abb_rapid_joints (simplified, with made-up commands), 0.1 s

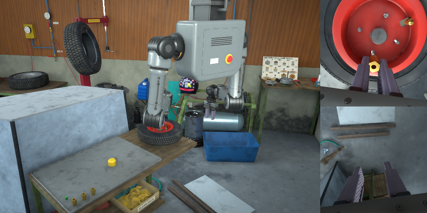R joints -14 -9 32 106 -52 -90 -81, 299 -341 112, 1 0 -100, -98 -18 -1, 40. L joints -4 12 -45 108 40 -99 164, 316 79 155, 0 0 -100, -37 -93 0, 19. Torso joints 642. Base. Camera -940 876 837, 79 -50 -35, -54 -84 -1
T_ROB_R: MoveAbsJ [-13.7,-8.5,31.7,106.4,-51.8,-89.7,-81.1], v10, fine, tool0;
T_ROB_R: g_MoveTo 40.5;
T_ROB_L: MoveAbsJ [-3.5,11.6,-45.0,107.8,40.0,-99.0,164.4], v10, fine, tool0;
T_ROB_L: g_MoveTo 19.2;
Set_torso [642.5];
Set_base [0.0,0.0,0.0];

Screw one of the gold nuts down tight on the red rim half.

T_ROB_R: MoveAbsJ [-13.8,-8.6,31.8,106.4,-51.8,-89.7,-81.2], v10, fine, tool0;
T_ROB_L: MoveAbsJ [-4.3,11.0,-44.2,106.8,40.1,-97.8,163.4], v40, fine, tool0;
T_ROB_L: g_MoveTo 0.0;
Set_base [0.1,0.1,0.0];
